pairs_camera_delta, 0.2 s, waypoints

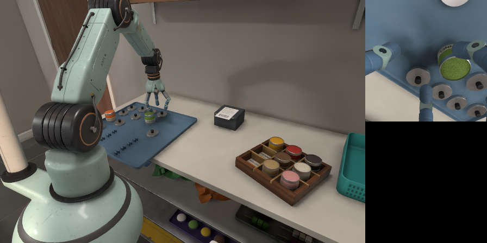R -125 -75 1146, 7 86 50, -94 -12 33, 67, tips 0 -41 146, 36 20 146, -36 21 146. Base. Camera 605, -6 -87 -49

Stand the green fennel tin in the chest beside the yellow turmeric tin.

position x=-40 y=-3 z=+25 rotation rx=-0.1 ry=-0.6 rz=+0.2 grip=+1 thumb thumb_x=+0 thumb_y=+0 thumb_z=+0 index index_x=+0 index_y=+0 index_z=+0 middle middle_x=+0 middle_y=+0 middle_z=+0 | base forward=+0 left=+0 turn_left=+0.0
